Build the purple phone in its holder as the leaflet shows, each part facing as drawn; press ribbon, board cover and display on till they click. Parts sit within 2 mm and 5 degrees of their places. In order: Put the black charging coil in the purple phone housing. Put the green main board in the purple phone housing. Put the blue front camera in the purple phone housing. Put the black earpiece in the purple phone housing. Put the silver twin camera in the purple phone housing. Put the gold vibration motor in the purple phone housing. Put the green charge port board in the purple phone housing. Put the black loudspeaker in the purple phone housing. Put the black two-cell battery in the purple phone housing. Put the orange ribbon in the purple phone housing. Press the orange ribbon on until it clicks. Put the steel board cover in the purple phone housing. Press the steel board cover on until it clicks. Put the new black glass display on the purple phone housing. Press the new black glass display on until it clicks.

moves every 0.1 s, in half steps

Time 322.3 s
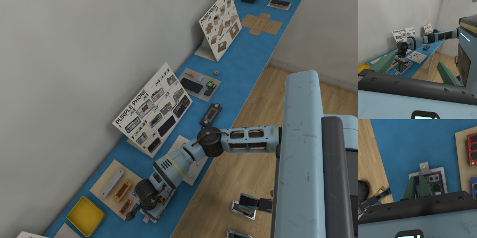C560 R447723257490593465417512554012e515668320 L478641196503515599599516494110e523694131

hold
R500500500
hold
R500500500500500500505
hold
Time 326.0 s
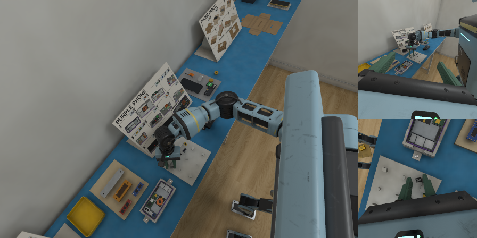C560 R468721311500594466400500498028e537668363 L479641197503515599599516494110e523694131

R500522500
R502528499
R499522498
R499514498
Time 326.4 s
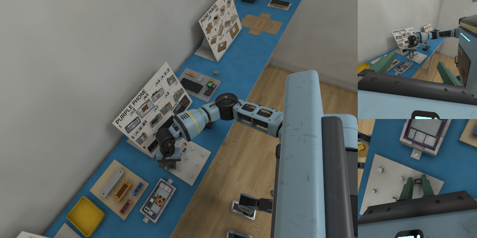C560 R468727310500594466400500498023e537670363 L479641197503515599599516494110e523694131

hold
hold
hold
R500500500500500500497
R500500500500500500496
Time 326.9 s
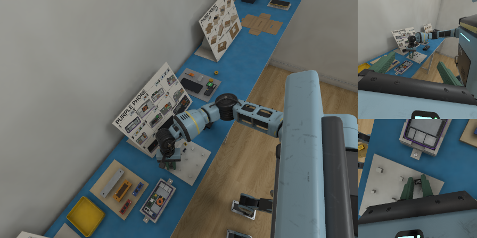C560 R468727310500594466400500498019e537670362 L479641197503515599599516494110e523694131

hold
R500500500500500500497
hold
R500500500500500500497
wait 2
R500486500500500500508
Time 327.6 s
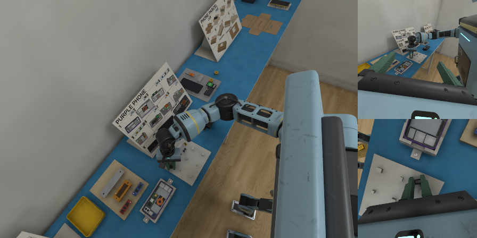C560 R468727310500594466400500498017e537670362 L479641197503515599599516494110e523694131

R500466500
R498440494502502499500
R493426482502506499500
R478438454500516500500
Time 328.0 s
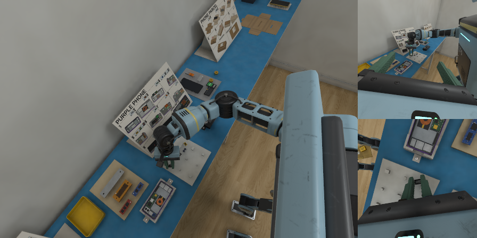C560 R467715309500594467400500500017e535665363 L479641197503515599599516494110e523694131

R464464424499524498500
R456480407500530497500
R452488402500532497500
R454496401500532500500
